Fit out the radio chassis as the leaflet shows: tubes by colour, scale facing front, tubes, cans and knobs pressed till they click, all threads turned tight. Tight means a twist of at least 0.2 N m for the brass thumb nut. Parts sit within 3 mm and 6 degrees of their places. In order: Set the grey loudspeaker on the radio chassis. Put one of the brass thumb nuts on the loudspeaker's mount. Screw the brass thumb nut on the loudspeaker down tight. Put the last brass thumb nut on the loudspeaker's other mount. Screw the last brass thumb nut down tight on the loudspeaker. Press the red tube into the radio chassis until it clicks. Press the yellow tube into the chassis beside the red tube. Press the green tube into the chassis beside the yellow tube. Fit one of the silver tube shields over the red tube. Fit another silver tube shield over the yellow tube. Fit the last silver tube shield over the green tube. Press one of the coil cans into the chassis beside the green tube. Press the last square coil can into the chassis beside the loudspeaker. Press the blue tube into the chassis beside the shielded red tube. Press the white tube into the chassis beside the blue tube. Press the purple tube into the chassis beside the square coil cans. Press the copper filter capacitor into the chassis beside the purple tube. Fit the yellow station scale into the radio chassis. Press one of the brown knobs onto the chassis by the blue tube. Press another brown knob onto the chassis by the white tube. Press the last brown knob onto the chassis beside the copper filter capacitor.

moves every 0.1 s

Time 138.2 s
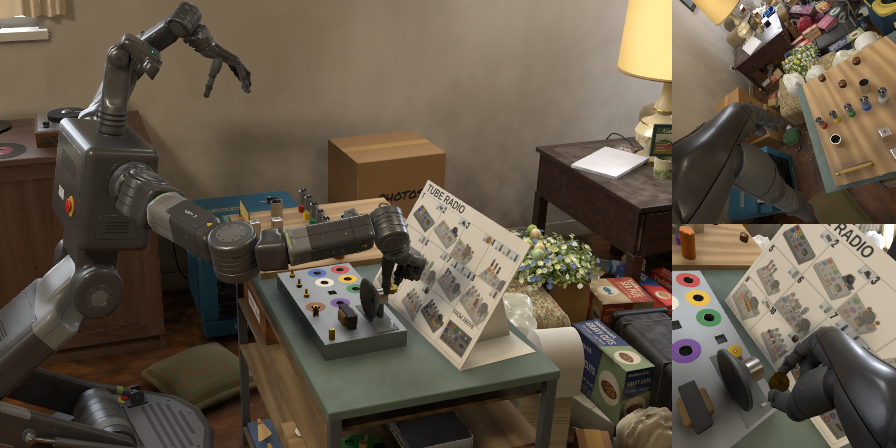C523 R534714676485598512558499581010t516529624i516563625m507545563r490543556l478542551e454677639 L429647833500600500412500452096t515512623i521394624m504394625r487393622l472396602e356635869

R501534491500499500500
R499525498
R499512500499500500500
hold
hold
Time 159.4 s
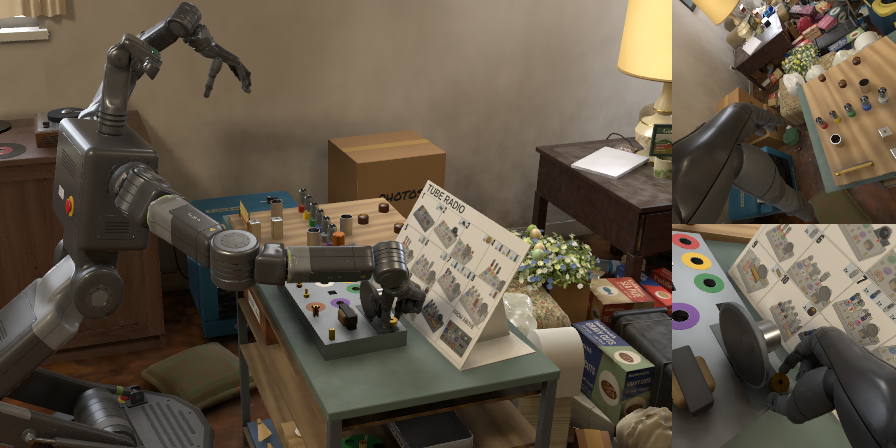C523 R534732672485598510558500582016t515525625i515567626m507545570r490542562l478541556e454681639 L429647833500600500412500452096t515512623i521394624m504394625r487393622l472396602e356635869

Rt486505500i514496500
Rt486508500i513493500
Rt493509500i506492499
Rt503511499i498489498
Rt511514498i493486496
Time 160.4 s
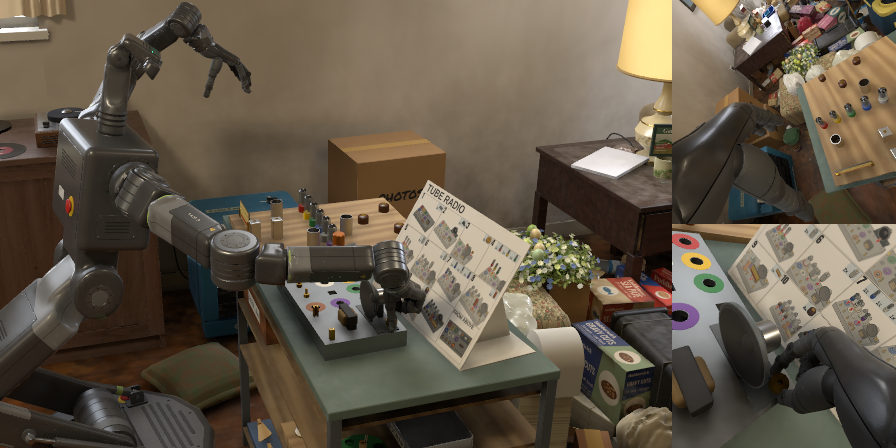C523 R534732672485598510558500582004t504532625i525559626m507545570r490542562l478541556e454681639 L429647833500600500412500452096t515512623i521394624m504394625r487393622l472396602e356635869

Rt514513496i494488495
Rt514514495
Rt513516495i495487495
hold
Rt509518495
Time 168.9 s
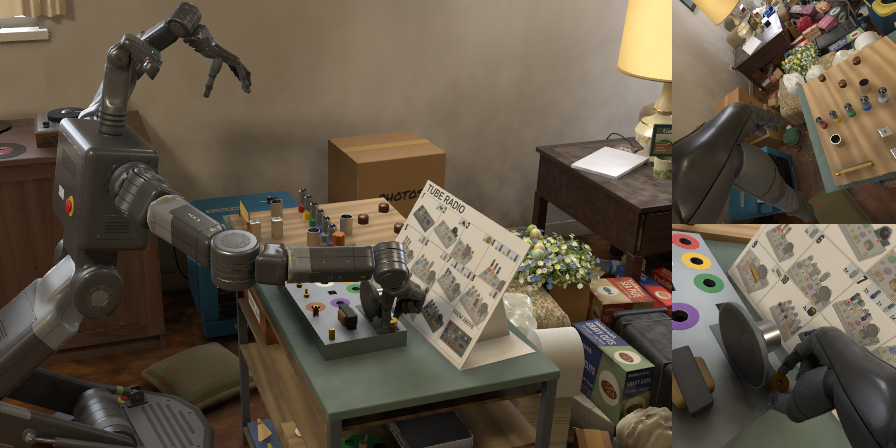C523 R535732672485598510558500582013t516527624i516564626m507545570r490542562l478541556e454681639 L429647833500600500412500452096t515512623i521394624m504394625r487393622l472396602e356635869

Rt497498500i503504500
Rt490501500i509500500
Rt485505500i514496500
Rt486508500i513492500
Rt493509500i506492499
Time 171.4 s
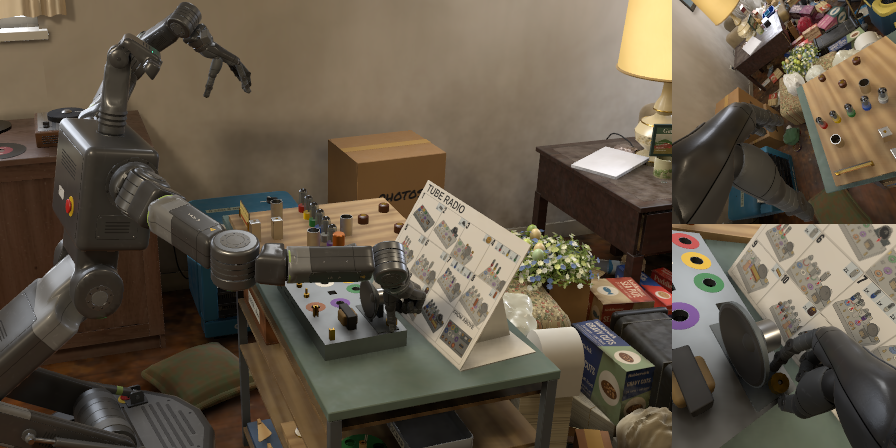C523 R534732672485598510558500582007t499530624i530561625m507545570r490542562l478541556e454681639 L429647833500600500412500452096t515512623i521394624m504394625r487393622l472396602e356635869

Rt509513499i495488497
Rt512514498i492486495
Rt513509499i493489496
Rt513509499
Rt513509498i494490496
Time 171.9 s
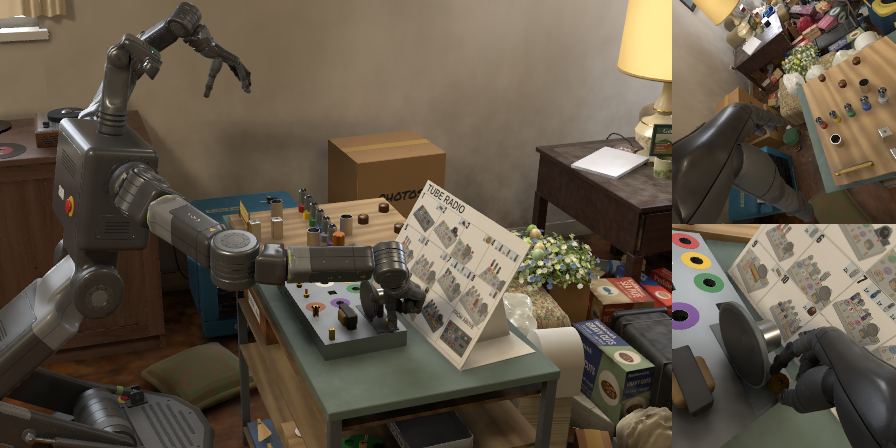C523 R534732672485598510558500582002t503534625i527557625m507545570r490542562l478541556e454681639 L429647833500600500412500452096t515512623i521394624m504394625r487393622l472396602e356635869

Rt514511497i494489495
Rt514512496i493489495
Rt514514496
Rt513515495i495487495
Rt512516495i497486495
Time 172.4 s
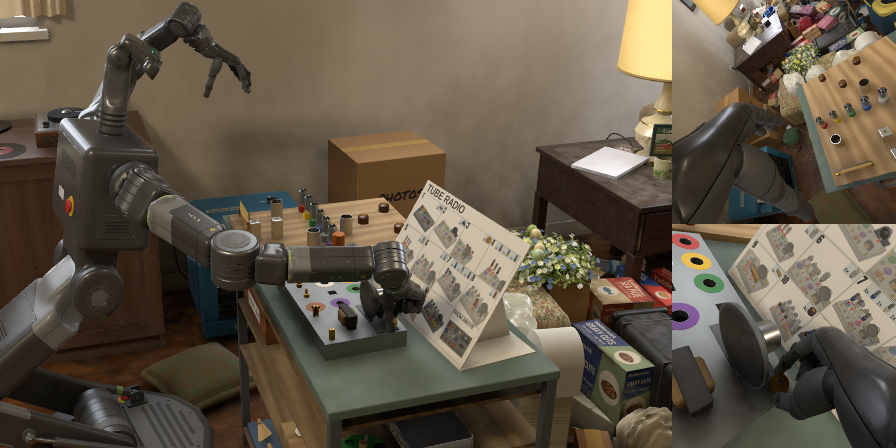C523 R535732672485598510558500582009t510529625i520561626m507545570r490542562l478541556e454681639 L429647833500600500412500452096t515512623i521394624m504394625r487393622l472396602e356635869

Ri498486495
Rt504500499i497502500
Rt502497499i498505500
Ri499505500
Rt496498500i504503500
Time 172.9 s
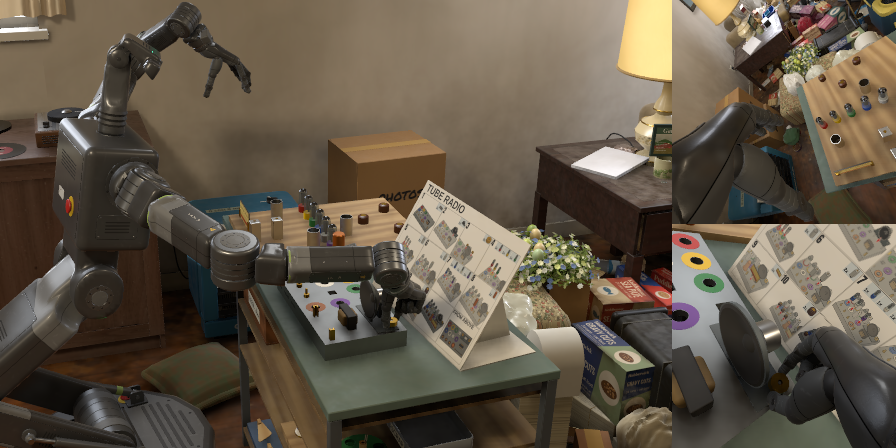C523 R534732672485598510558500582014t516526624i515566626m507545570r490542562l478541556e454681639 L429647833500600500412500452096t515512623i521394624m504394625r487393622l472396602e356635869

Rt489501500i510500500
Rt485505500i514495500
Rt486508500i512493500
Rt495509500i505491499
Rt505512499i497488497
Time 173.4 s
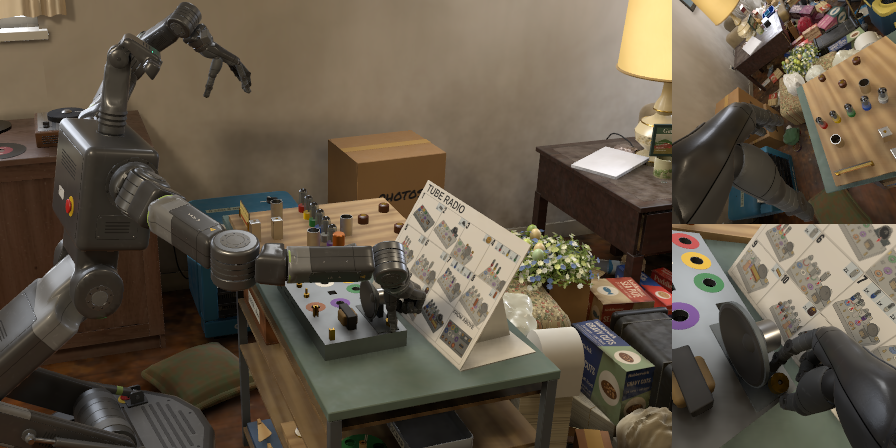C523 R534732672485598510558500582005t499532624i531560626m507545570r490542562l478541556e454681639 L429647833500600500412500452096t515512623i521394624m504394625r487393622l472396602e356635869

Rt512514498i492486495
Rt514509499i493489496
hold
Rt513509499i494490496
Rt513510498i493489496
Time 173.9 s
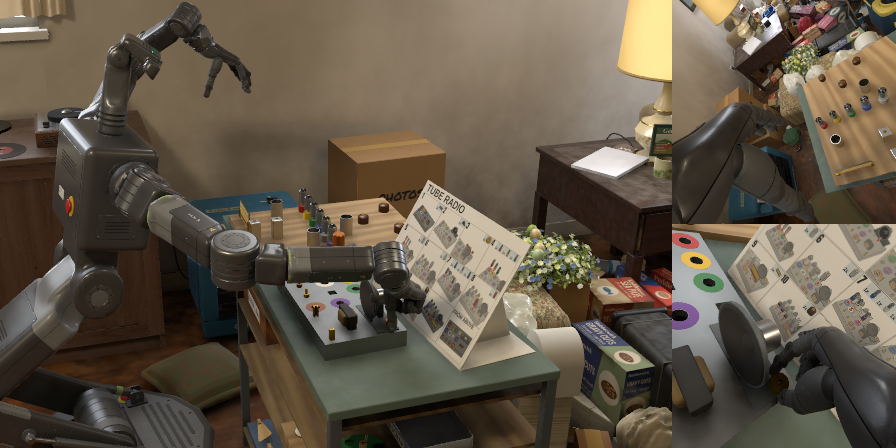C523 R535732672485598510558500582003t503533625i527558625m507545570r490542562l478541556e454681639 L429647833500600500412500452096t515512623i521394624m504394625r487393622l472396602e356635869

Rt514511497i493489495
Rt514513496i494488495
Rt514515495i495488494
Ri496487495
Rt511517494
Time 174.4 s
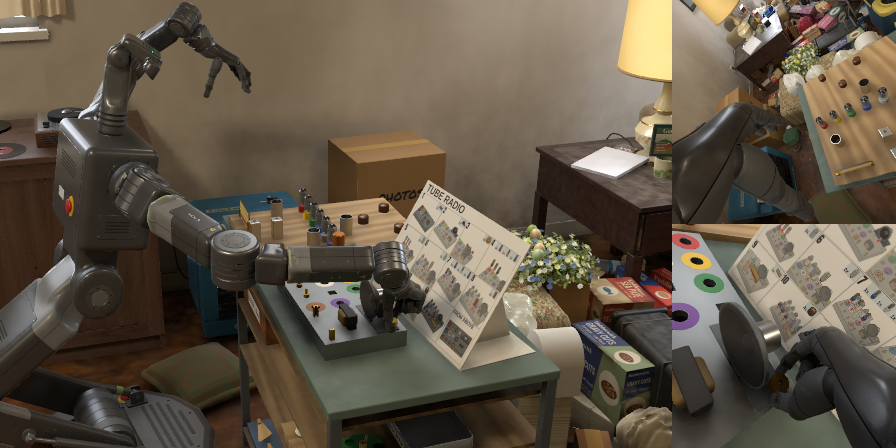C523 R535732672485598510558500582010t512528625i518562625m507545570r490542562l478541556e454681639 L429647833500600500412500452096t515512623i521394624m504394625r487393622l472396602e356635869

Rt504501499i497501500
Rt502498499i498504500
Rt501496500i499505500
Rt498497500i502504500
Rt492500500i508501500
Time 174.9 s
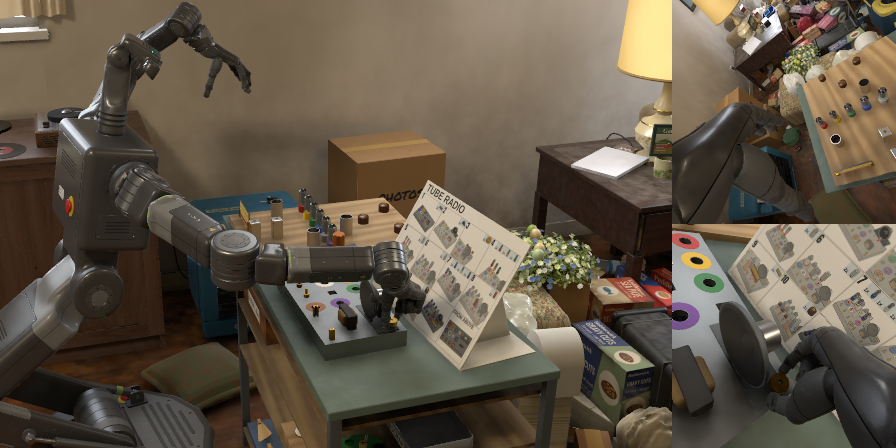C523 R534732672485598510558500582015t516525624i515566625m507545570r490542562l478541556e454681639 L429647833500600500412500452096t515512623i521394624m504394625r487393622l472396602e356635869

Rt486504500i513496500
Rt485508500i513493500
Rt492509500i508492500
Rt502511499i500490498
Rt510513498i493486496
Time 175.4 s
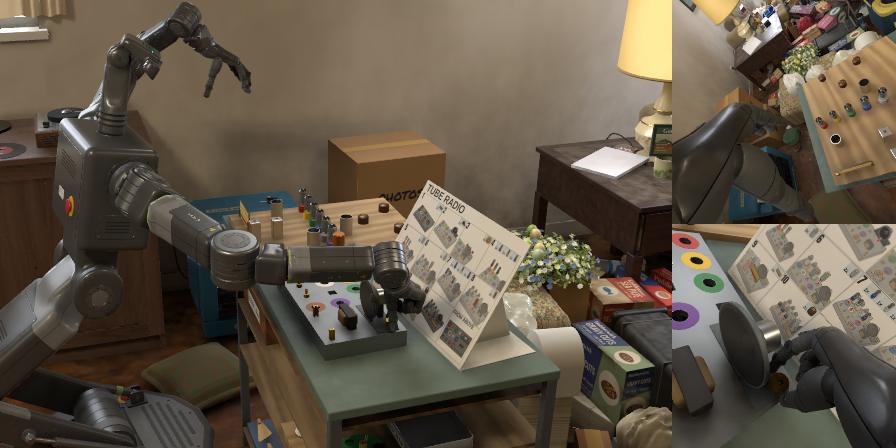C523 R534732672485598510558500582005t499533625i531560626m507545570r490542562l478541556e454681639 L429647833500600500412500452096t515512623i521394624m504394625r487393622l472396602e356635869

Rt512514498i492486495
Rt513509499i493489496
Rt513509499i494490496
Rt514510498i494490496
Rt514511497i494489495
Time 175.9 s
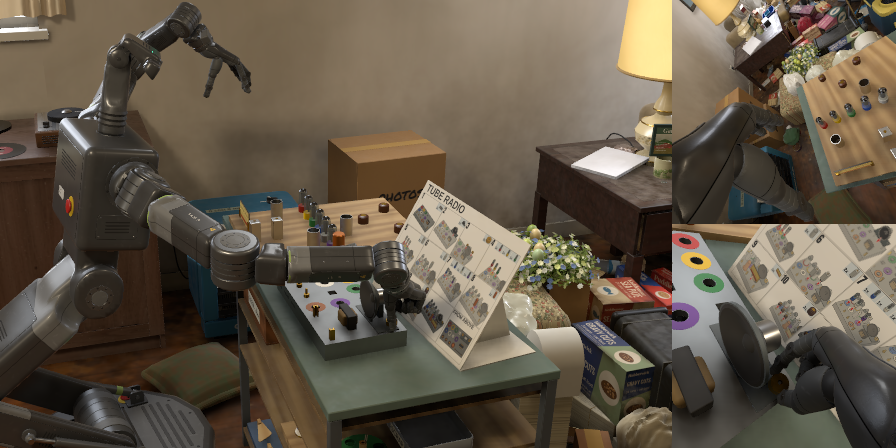C523 R535732672485598510558500582004t504533625i526558626m507545570r490542562l478541556e454681639 L429647833500600500412500452096t515512623i521394624m504394625r487393622l472396602e356635869

Rt514512496i494489495
Rt514514495i494488494
Ri495487495
Rt511517495
hold
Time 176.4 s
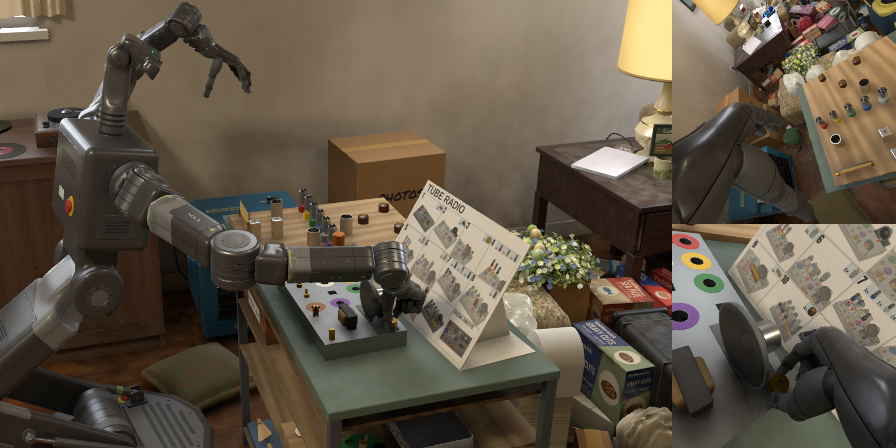C523 R535732672485598510558500582010t513528625i517562625m507545570r490542562l478541556e454681639 L429647833500600500412500452096t515512623i521394624m504394625r487393622l472396602e356635869

Rt503499499i498502500
Rt502496499i499505500
Rt500496500
Rt494498500i505503500
Rt488502500i511499500
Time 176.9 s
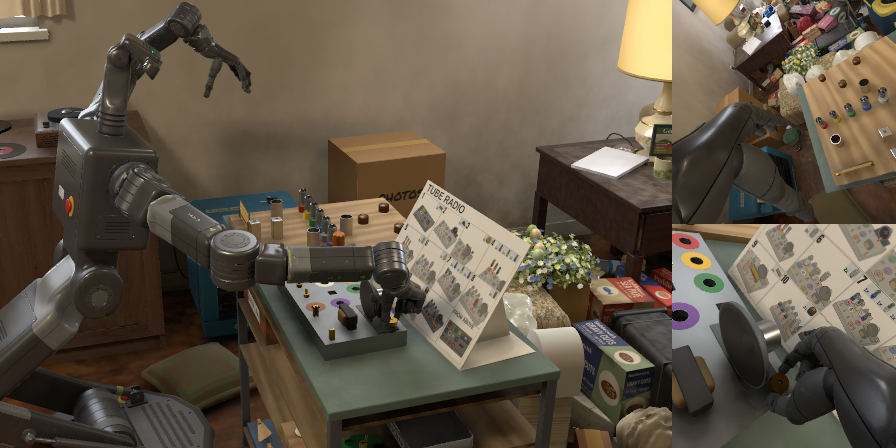C523 R534732672485598510558500582016t515525624i516566625m507545570r490542562l478541556e454681639 L429647833500600500412500452096t515512623i521394624m504394625r487393622l472396602e356635869

Rt485507500i514494500
Rt489509500i511492500
Rt497510500i503491499
Rt507513499i495488497
Rt512514498i492486495
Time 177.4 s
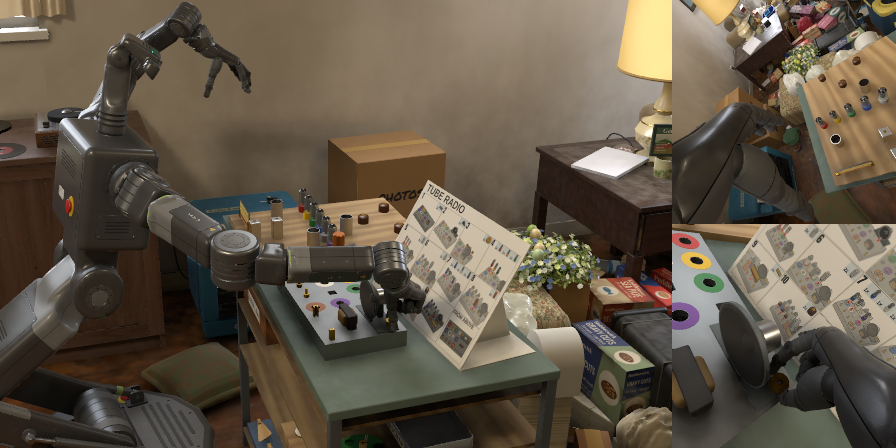C523 R534732672485598510558500582001t501535625i530557625m507545570r490542562l478541556e454681639 L429647833500600500412500452096t515512623i521394624m504394625r487393622l472396602e356635869

Rt513509499i493489496
Rt513509499
Rt513509498i494489496
Rt514511497i494489495
Rt514512496i494489495
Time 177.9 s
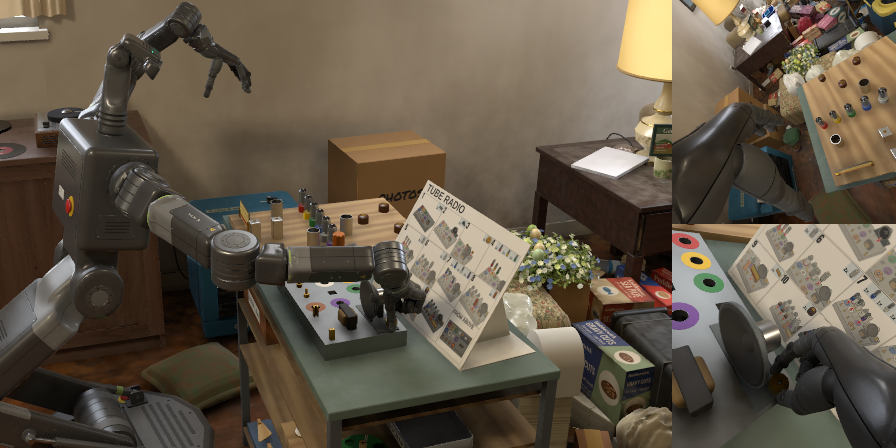C523 R535732672485598510558500582005t504532625i526559626m507545570r490542562l478541556e454681639 L429647833500600500412500452096t515512623i521394624m504394625r487393622l472396602e356635869

Rt514513496i494488495
Rt513515495i494487495
Rt512516495
Ri498486495
Rt504501499i498502500
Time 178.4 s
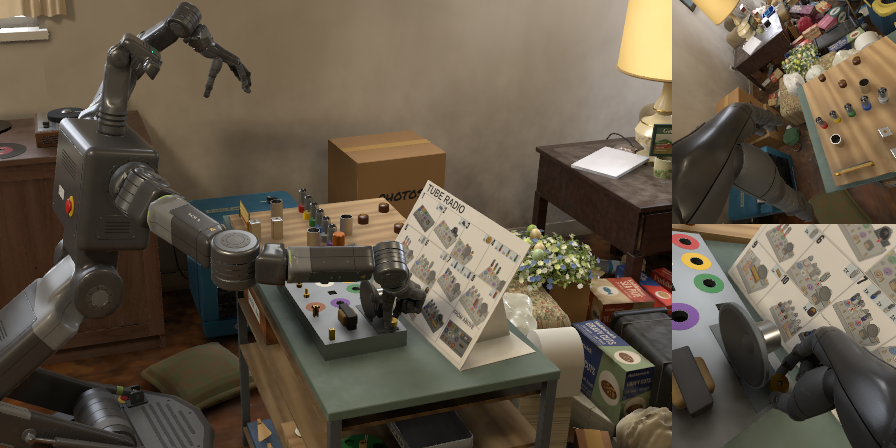C523 R535732672485598510558500582010t514528625i517562626m507545570r490542562l478541556e454681639 L429647833500600500412500452096t515512623i521394624m504394625r487393622l472396602e356635869

Rt502498499i498505500
Rt502497500i499505500
Rt497497500i502503500
Rt491500500i509500500
Rt485505500i513496500
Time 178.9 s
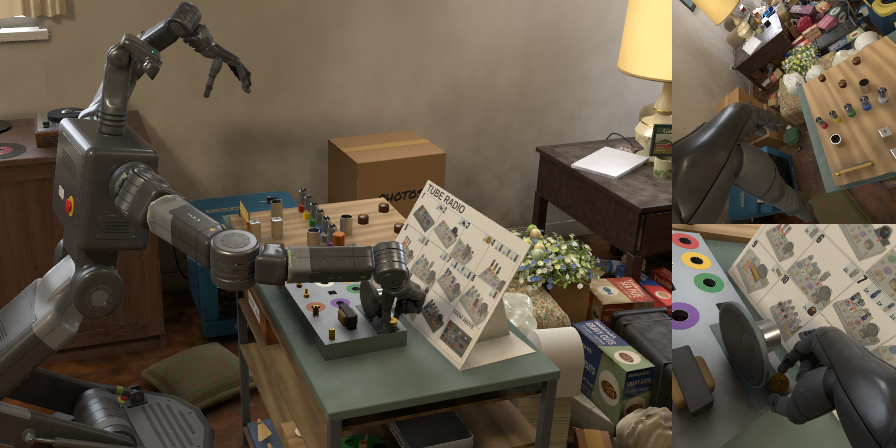C523 R534732672485598510558500582016t512525625i519567626m507545570r490542562l478541556e454681639 L429647833500600500412500452096t515512623i521394624m504394625r487393622l472396602e356635869

Rt486508500i513493500
Rt493509499i506492499
Rt503511499i498489498
Rt511514499i493486496
Rt512514498i493486495
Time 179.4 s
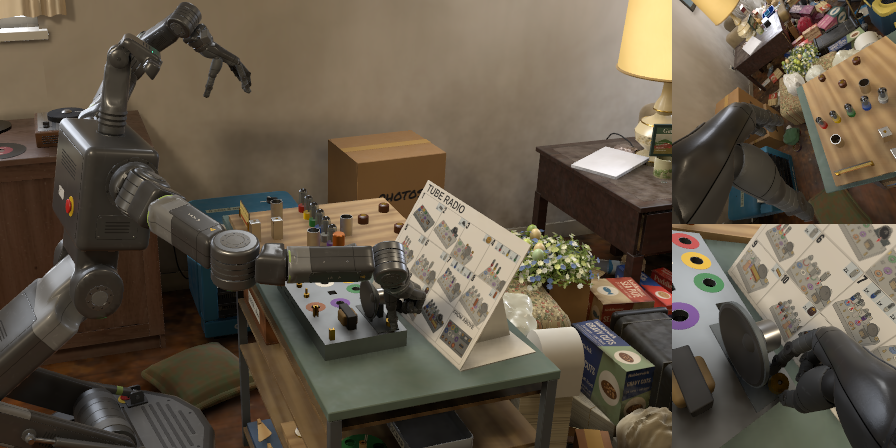C523 R534732672485598510558500582001t501535624i529557625m507545570r490542562l478541556e454681639 L429647833500600500412500452096t515512623i521394624m504394625r487393622l472396602e356635869

Rt513509499i494490496
Rt514509499i494490496
Rt514509498i493490495
Rt514510497i493489495
Rt514512496i493488495
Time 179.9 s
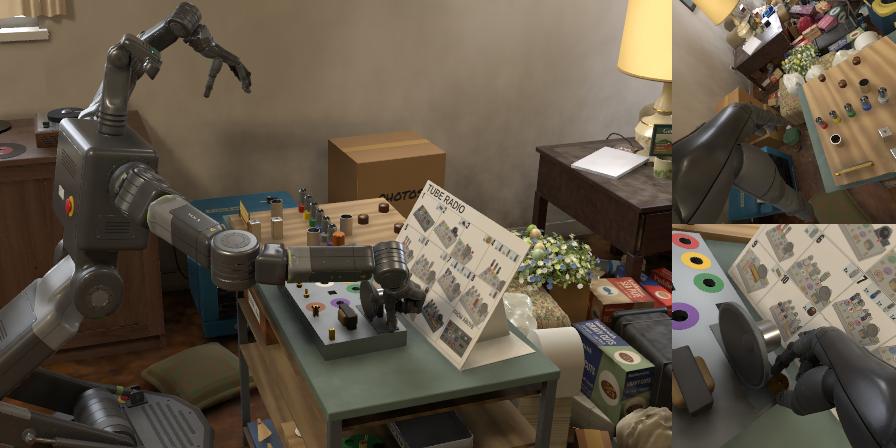C523 R535732672485598510558500582005t505532625i524559626m507545570r490542562l478541556e454681639 L429647833500600500412500452096t515512623i521394624m504394625r487393622l472396602e356635869

Rt514514495
Rt513516495i496487495
hold
Rt510518495
Rt503499499i498503500
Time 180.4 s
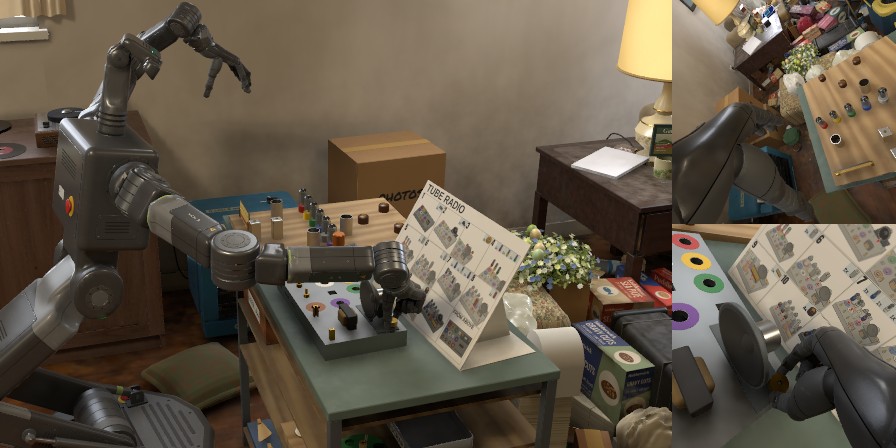C523 R535732672485598510558500582010t514528625i517562626m507545570r490542562l478541556e454681639 L429647833500600500412500452096t515512623i521394624m504394625r487393622l472396602e356635869

Rt502496499i498506500
Rt499496500i500505500
Rt493499500i506502500
Rt487503500i512497500
Rt485507500i514493500
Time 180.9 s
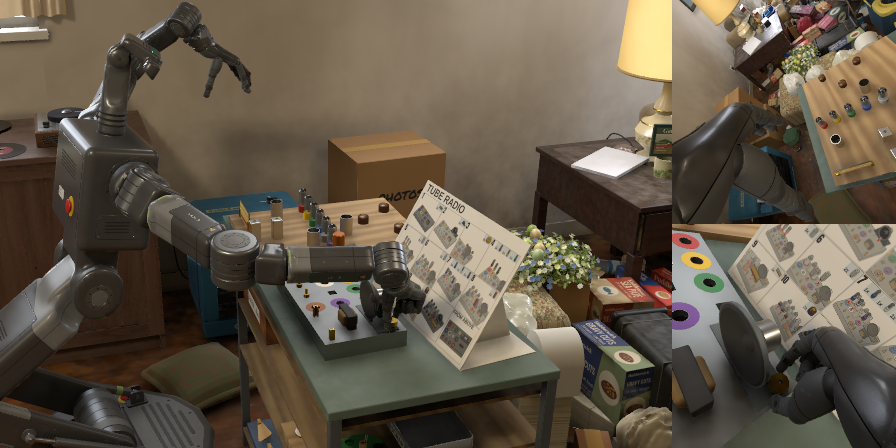C523 R534732672485598510558500582016t511525625i519567626m507545570r490542562l478541556e454681639 L429647833500600500412500452096t515512623i521394624m504394625r487393622l472396602e356635869

Rt490508500i509492500
Rt499510500i501491499
Rt508513499i494487497
Rt512514498i492486495
Rt514509499i494489496
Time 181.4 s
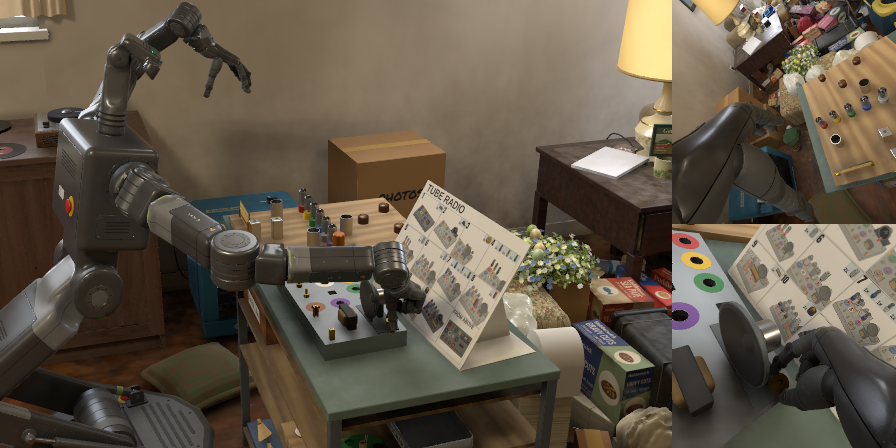C523 R534732672485598510558500582001t501535625i528557626m507545570r490542562l478541556e454681639 L429647833500600500412500452096t515512623i521394624m504394625r487393622l472396602e356635869

Ri494490496
Rt513509498i494490495
Rt514511497i494489495
Rt514512496i494488494
Rt514514495i494488494
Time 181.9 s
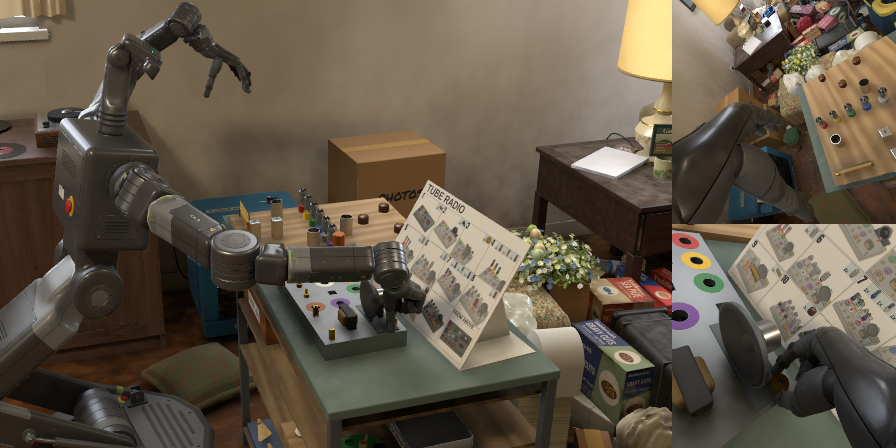C523 R535732672485598510558500582007t506531625i524560626m507545570r490542562l478541556e454681639 L429647833500600500412500452096t515512623i521394624m504394625r487393622l472396602e356635869

Rt513515495
Ri497486495
Rt509517495
Rt504500499i497502500
Rt502497499i498505500
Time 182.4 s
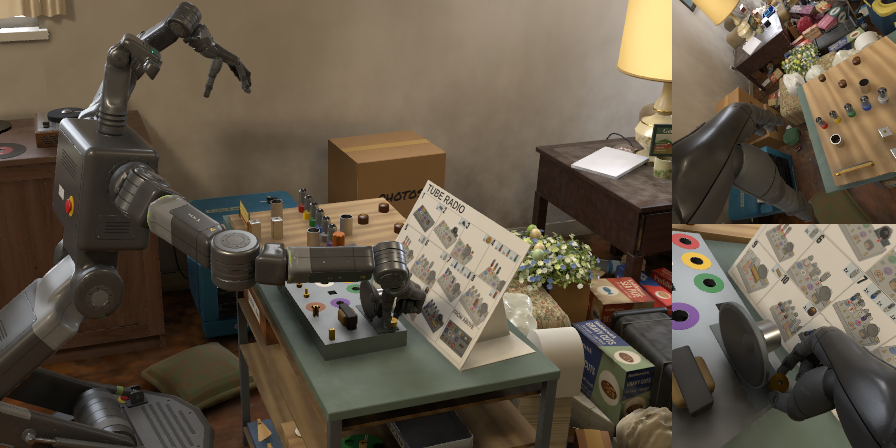C523 R535732672485598510558500582010t515528625i517562625m507545570r490542562l478541556e454681639 L429647833500600500412500452096t515512623i521394624m504394625r487393622l472396602e356635869

Rt501496499i499505500
Rt496498500i504503500
Rt489501500i510499500
Rt485506500i514495500
Rt487508500i512493500
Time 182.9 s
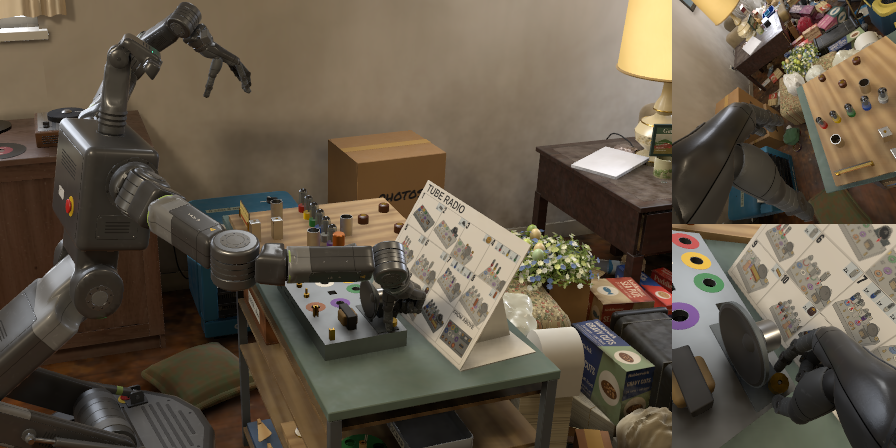C523 R534732672485598510558500582013t505527624i526565626m507545570r490542562l478541556e454681639 L429647833500600500412500452096t515512623i521394624m504394625r487393622l472396602e356635869

Rt495509500i504491499
Rt505512500i496488498
Rt511514499i492485496
Rt514509499i494489496
Ri494490496
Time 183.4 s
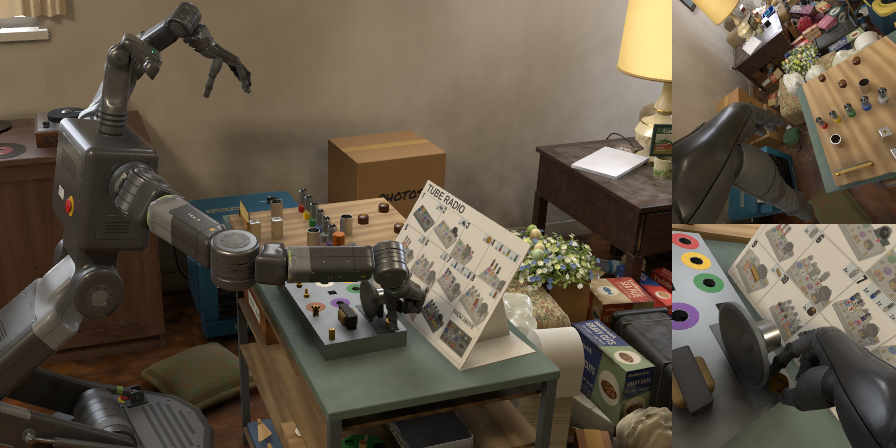C523 R535732672485598510558500582001t502535625i528557626m507545570r490542562l478541556e454681639 L429647833500600500412500452096t515512623i521394624m504394625r487393622l472396602e356635869

Rt513509498
Rt513510497i493489495
Rt513512497i493489495
Rt514513496
Rt514515495i495488494
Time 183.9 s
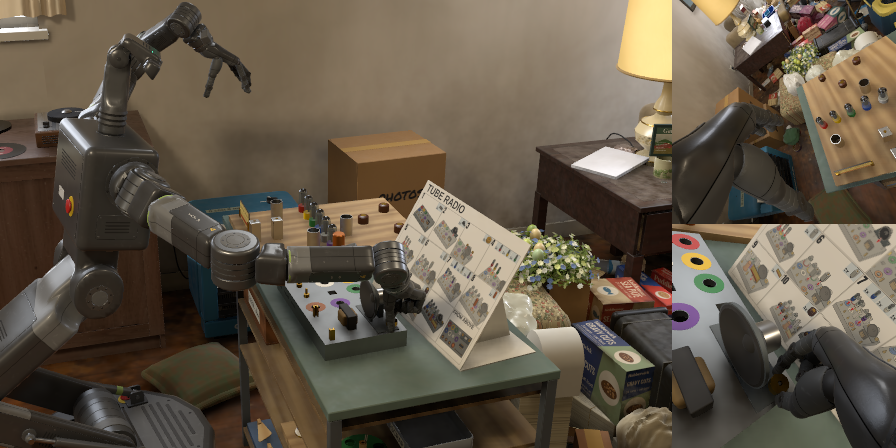C523 R534732672485598510558500582007t506530625i523560626m507545570r490542562l478541556e454681639 L429647833500600500412500452096t515512623i521394624m504394625r487393622l472396602e356635869

Rt513516495i496487495
Ri497486495
Rt505500499i497501500
Rt503498499i498504500
Rt502496500i498505500
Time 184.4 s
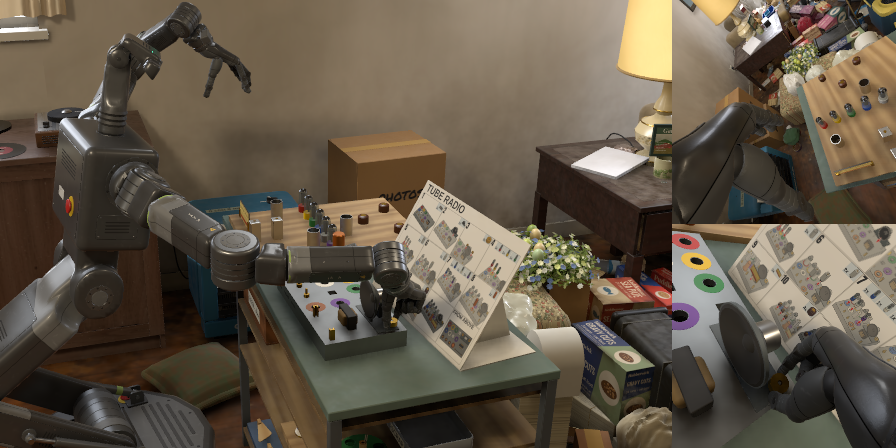C523 R534732672485598510558500582013t515527624i516564626m507545570r490542562l478541556e454681639 L429647833500600500412500452096t515512623i521394624m504394625r487393622l472396602e356635869

Rt498497500i501504500
Rt492500500i508501500
Rt486504500i513496500
Rt486508500i514493500
Rt492509500i508492500
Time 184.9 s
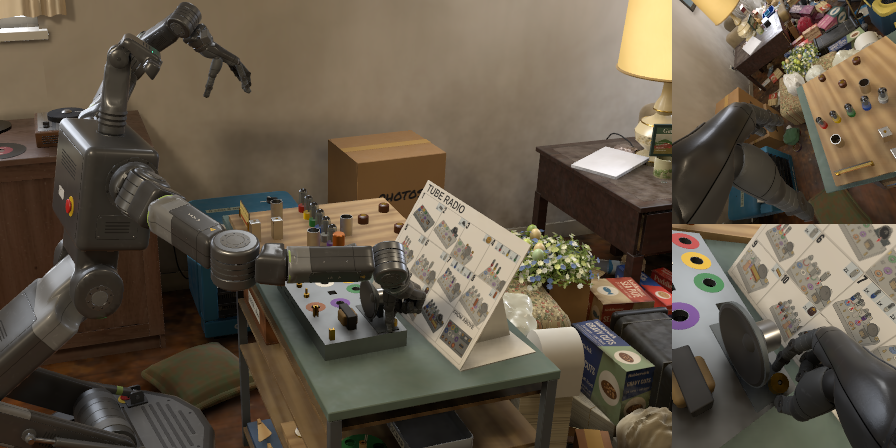C523 R534732672485598510558500582013t505527625i526565626m507545570r490542562l478541556e454681639 L429647833500600500412500452096t515512623i521394624m504394625r487393622l472396602e356635869

Rt501511499i499490498
Rt509513499i493486496
Rt512514498i492486495
Rt513509499i494489496
Rt513509499i494490496
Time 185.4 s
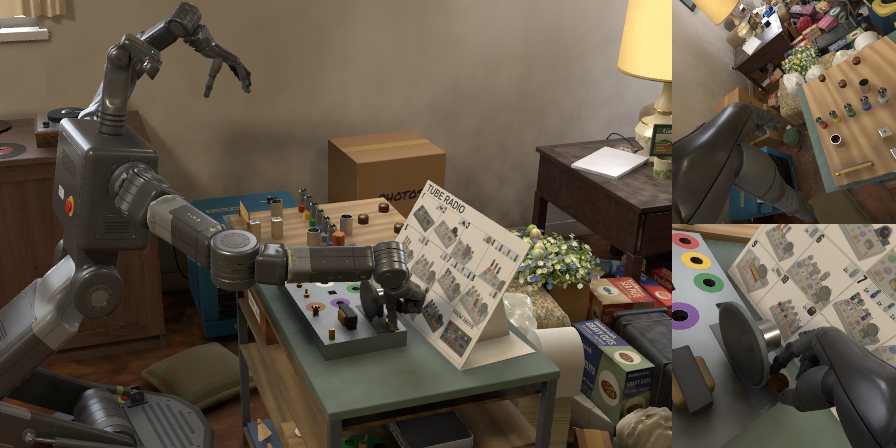C523 R534732672485598510558500582001t502535625i528557625m507545570r490542562l478541556e454681639 L429647833500600500412500452096t515512623i521394624m504394625r487393622l472396602e356635869

Rt514509498
Rt514511497i493489495
Rt514512496
Rt514514495i494488494
Rt513515495i495487495
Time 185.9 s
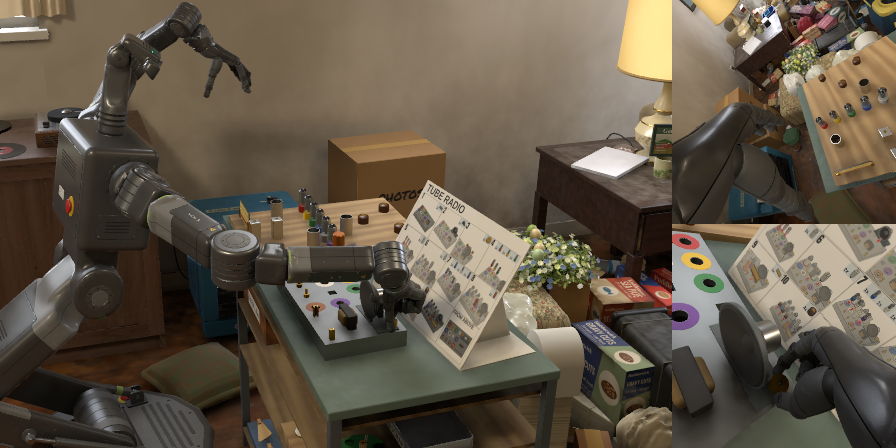C523 R535732672485598510558500582008t508529625i522560626m507545570r490542562l478541556e454681639 L429647833500600500412500452096t515512623i521394624m504394625r487393622l472396602e356635869

Rt512517495
hold
Rt503500499i498503500
Rt502496499i498505500
Rt500496499
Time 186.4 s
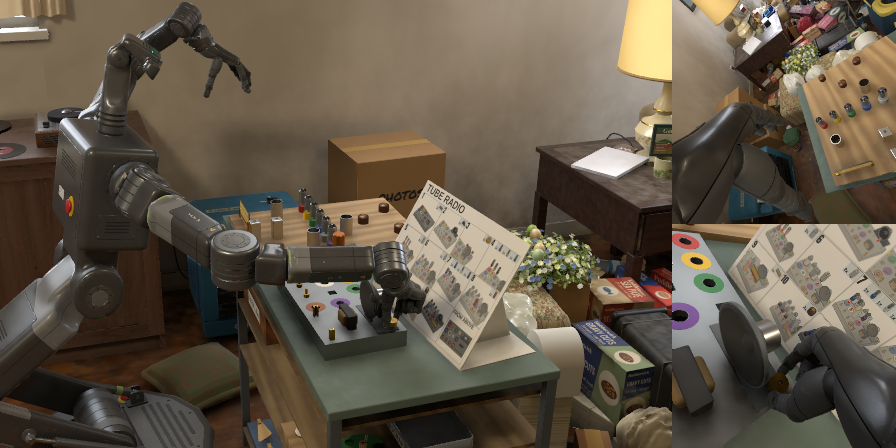C523 R534732672485598510558500582013t516527624i515565626m507545570r490542562l478541556e454681639 L429647833500600500412500452096t515512623i521394624m504394625r487393622l472396602e356635869

Rt495498500i505503500
Rt488502500i512499500
Rt485507500i515494500
Rt488509500i510492499
Rt497510500i502491499
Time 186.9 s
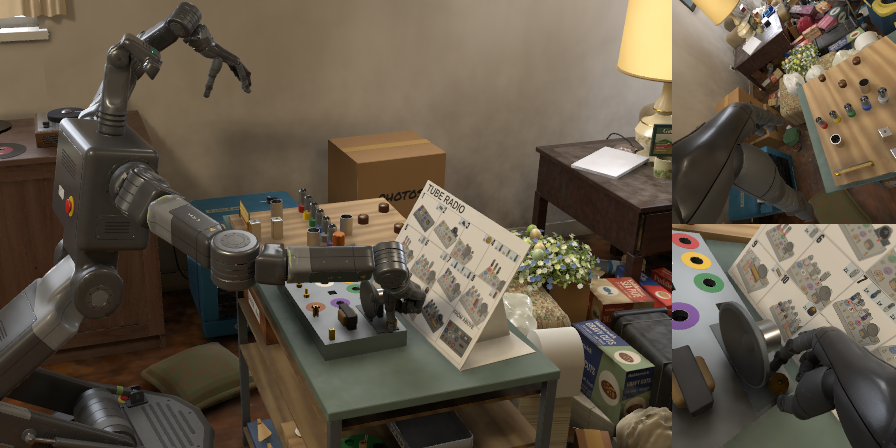C523 R534732672485598510558500582008t500530624i530562626m507545570r490542562l478541556e454681639 L429647833500600500412500452096t515512623i521394624m504394625r487393622l472396602e356635869

Rt507512499i495488497
Rt512514498i492486496
Rt514509499i494489496
hold
Rt513509498i494490495
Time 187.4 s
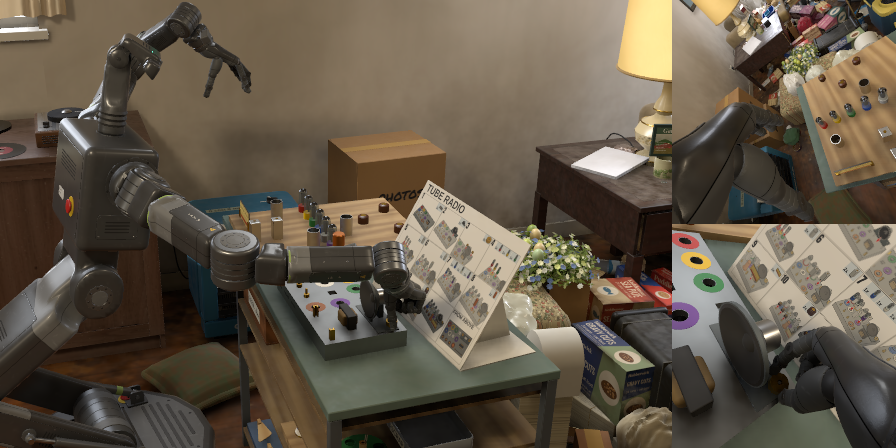C523 R535732672485598510558500582002t503534625i528557625m507545570r490542562l478541556e454681639 L429647833500600500412500452096t515512623i521394624m504394625r487393622l472396602e356635869

R498499501t513510497i493489495
Rt514511497i493489495
Rt514513496i494488495
Rt514515495i495488495
Rt513516495i496487495
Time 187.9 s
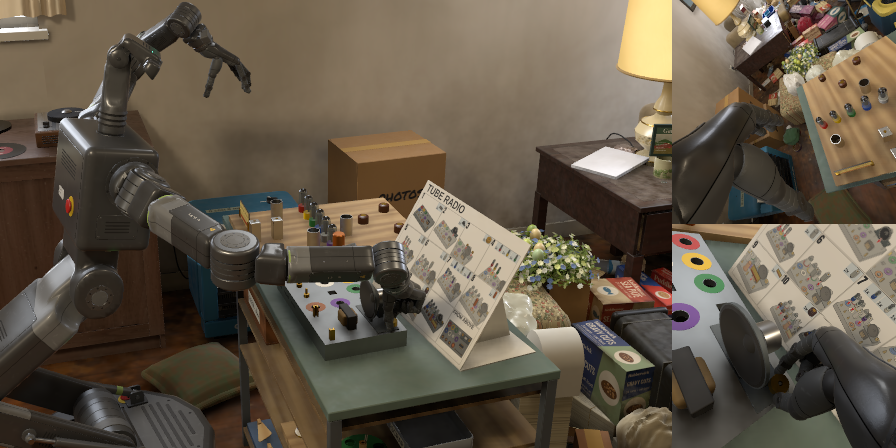C523 R534732673485598510558500582009t509529625i519561626m507545570r490542562l478541556e454681639 L429647833500600500412500452096t515512623i521394624m504394625r487393622l472396602e356635869

hold
Rt504500500i498502500
Rt502498499i499504500
Rt501496499i499505500
Rt497498500i503503500
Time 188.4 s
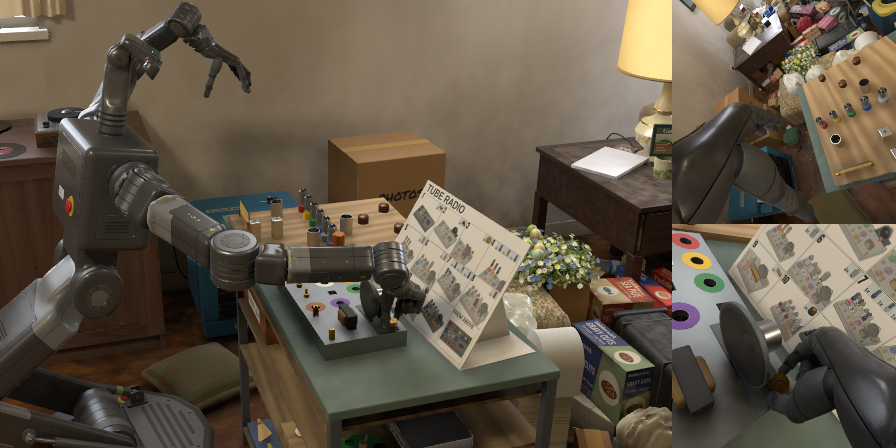C523 R534732672485598510558500582014t516526624i515566625m507545570r490542562l478541556e454681639 L429647833500600500412500452096t515512623i521394624m504394625r487393622l472396602e356635869

Rt490500500i509500500
Rt485505500i514496500
Rt486508500i513493500
Rt494509500i507492500
Rt504511499i498489498
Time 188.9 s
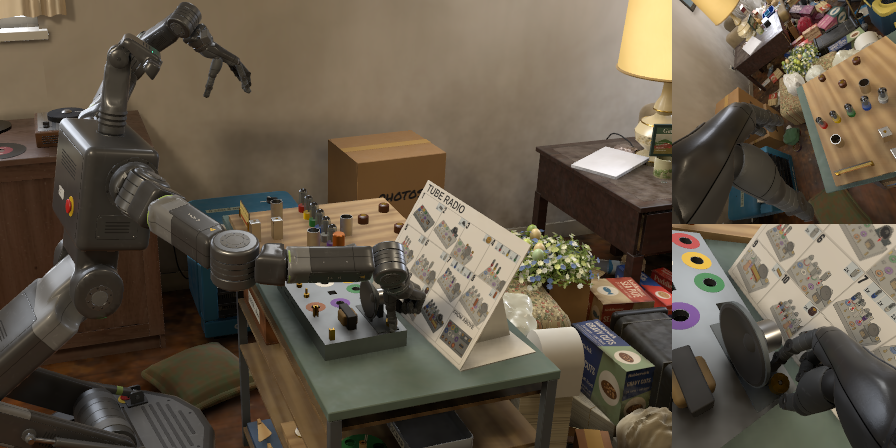C523 R534732672485598510558500582006t499532625i531560626m507545570r490542562l478541556e454681639 L429647833500600500412500452096t515512623i521394624m504394625r487393622l472396602e356635869

Rt511514499i492486496
Rt512514498i492486495
Rt513509499i494490496
Rt513509498
Rt514510497i494490495
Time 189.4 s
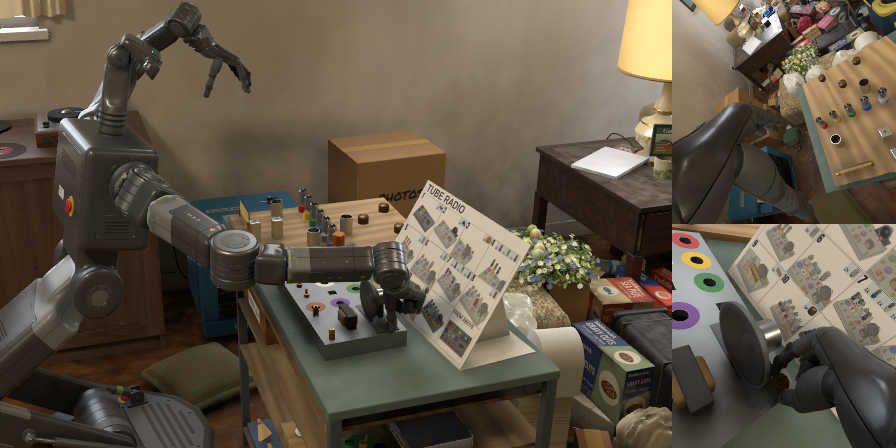C523 R534732672485598510558500582003t503533625i528557626m507545570r490542562l478541556e454681639 L429647833500600500412500452096t515512623i521394624m504394625r487393622l472396602e356635869

Rt514511497i493489495
Rt514512496
Rt514514496i494488495
Rt513516495i495487495
hold
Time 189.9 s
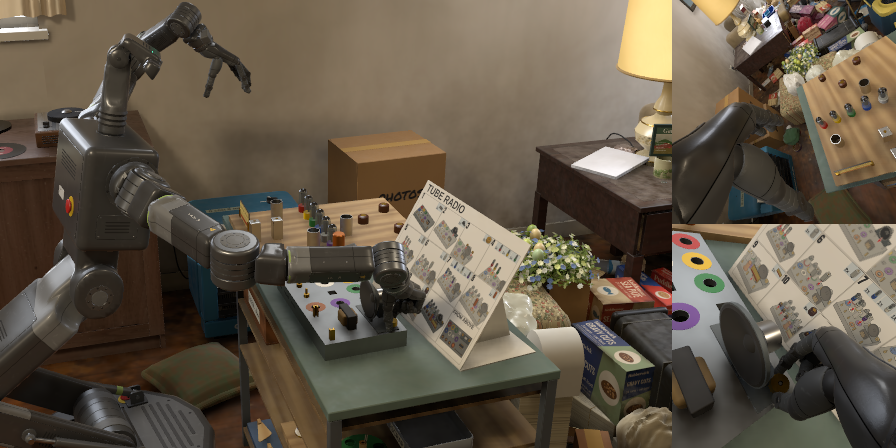C523 R534732673485598510558500582009t511529625i519561626m507545570r490542562l478541556e454681639 L429647833500600500412500452096t515512623i521394624m504394625r487393622l472396602e356635869

Rt509518495
Rt503499499i498503500
Rt502496499i498506500
Rt500497499i500505499
Rt493499500i506502500
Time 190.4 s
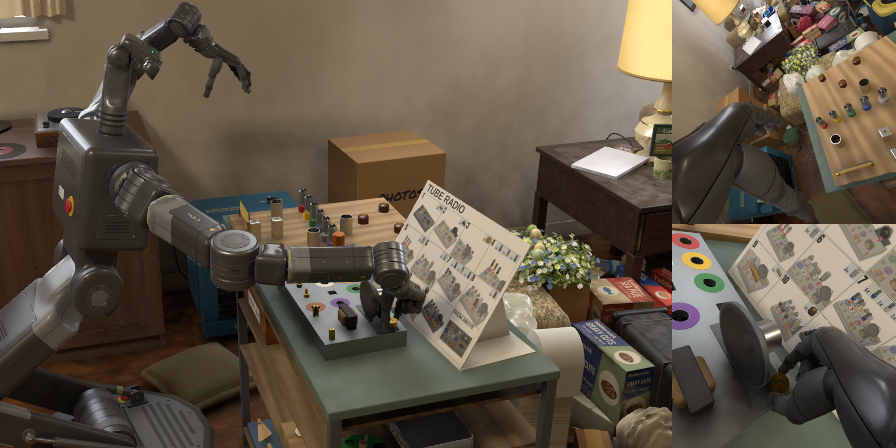C523 R534732672485598510558500582015t516525624i516566625m507545570r490542562l478541556e454681639 L429647833500600500412500452096t515512623i521394624m504394625r487393622l472396602e356635869

Rt487503500i512498500
Rt485507500i514493500
Rt490508500i509492500
Rt499510500i501490499
Rt508513499i494487497
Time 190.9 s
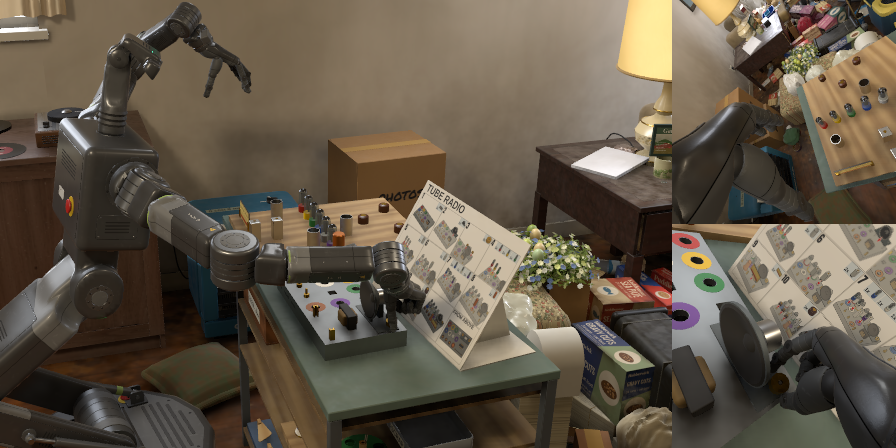C523 R534732672485598510558500582006t499532624i531560626m507545570r490542562l478541556e454681639 L429647833500600500412500452096t515512623i521394624m504394625r487393622l472396602e356635869

Rt512514498i492486495
Rt514509499i494490496
Ri494490496
Rt514509498i494490495
Rt513511497i493489495
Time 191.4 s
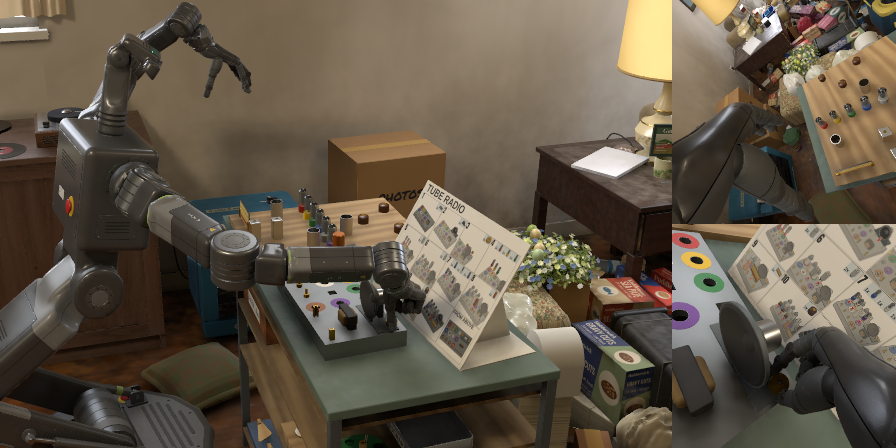C523 R534732672485598510558500582004t504533625i527558626m507545570r490542562l478541556e454681639 L429647833500600500412500452096t515512623i521394624m504394625r487393622l472396602e356635869

Rt514512496
Rt514514496i494488495
Rt513515495i495488495
Rt512517495i496487495
hold
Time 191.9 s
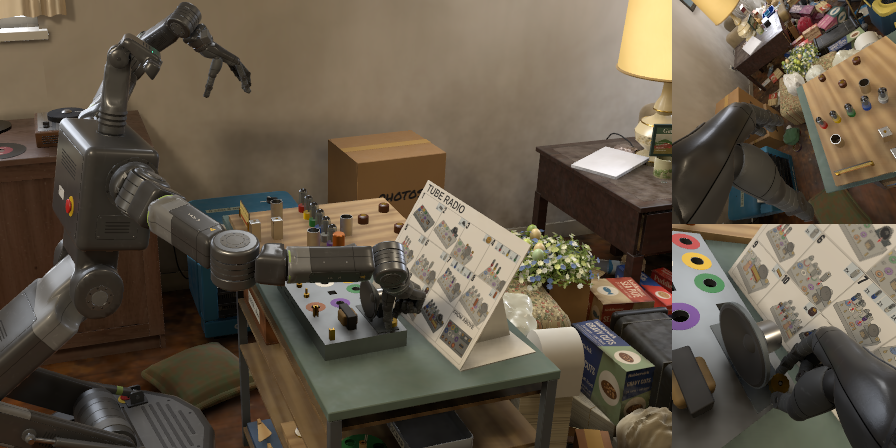C523 R534732673485598510558500582010t512528625i517562626m507545570r490542562l478541556e454681639 L429647833500600500412500452096t515512623i521394624m504394625r487393622l472396602e356635869

Rt504500499i498502500
Rt502497499i498505500
Rt501496500i499505500
Rt496498500i504503500
Rt489501500i510499500
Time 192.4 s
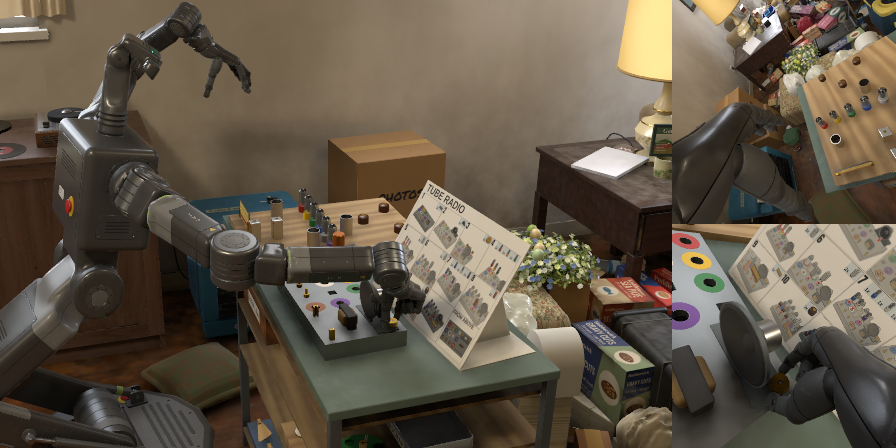C523 R534732672485598510558500582016t516525625i515567626m507545570r490542562l478541556e454681639 L429647833500600500412500452096t515512623i521394624m504394625r487393622l472396602e356635869

Rt485506500i514495500
Rt486508500i512493500
Rt495509500i505492499
Rt506512499i497488498
Rt512514498i492485496
